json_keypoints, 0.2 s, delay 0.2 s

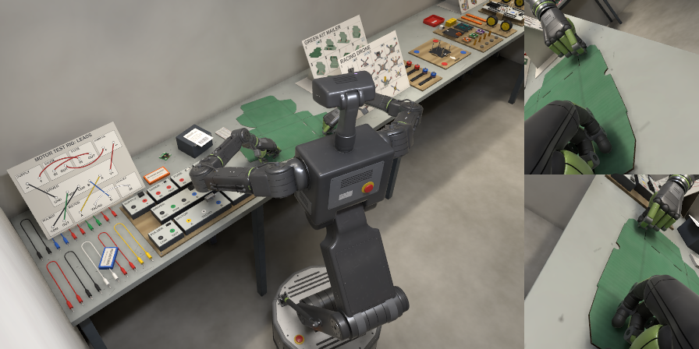R 488 -256 848, -1 12 -99, -8 99 12, 12, tips 17 27 106, 17 66 108, 6 43 74, -10 40 66, -21 39 60. L 459 67 848, 1 -13 -99, -10 99 -13, 12, tips 18 -27 107, 18 -66 108, 6 -43 75, -10 -40 66, -21 -39 60. Base. Camera -917 671 2212, 67 -27 -69, -41 -91 -3
{"right": {"points": [489.6, -270.7, 966.8, 489.4, -272.2, 845.7, 486.7, -240.4, 849.6], "thumb": [17.2, 27.4, 106.2], "index": [17.3, 65.8, 107.8], "middle": [5.9, 43.4, 74.2], "ring": [-9.9, 40.0, 66.3], "little": [-21.1, 39.0, 59.5]}, "left": {"points": [457.5, 82.7, 967.4, 457.8, 83.5, 846.3, 460.9, 51.5, 850.4], "thumb": [18.0, -27.1, 106.6], "index": [17.6, -65.5, 107.7], "middle": [6.2, -43.5, 74.5], "ring": [-9.8, -39.7, 66.3], "little": [-20.7, -39.1, 59.6]}, "base": [0.0, 0.0, 0.000]}

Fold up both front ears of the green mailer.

{"right": {"points": [490.6, -271.0, 974.9, 488.8, -264.3, 854.1, 486.2, -233.4, 859.9], "thumb": [17.3, 28.2, 107.8], "index": [17.3, 65.1, 108.1], "middle": [5.8, 43.4, 74.4], "ring": [-10.3, 40.1, 66.3], "little": [-20.8, 39.0, 59.5]}, "left": {"points": [457.8, 83.2, 977.5, 457.9, 76.3, 856.7, 460.7, 45.7, 862.5], "thumb": [17.5, -28.6, 106.8], "index": [17.7, -65.9, 108.1], "middle": [6.1, -43.5, 73.8], "ring": [-9.9, -39.6, 66.2], "little": [-21.1, -39.1, 59.9]}}
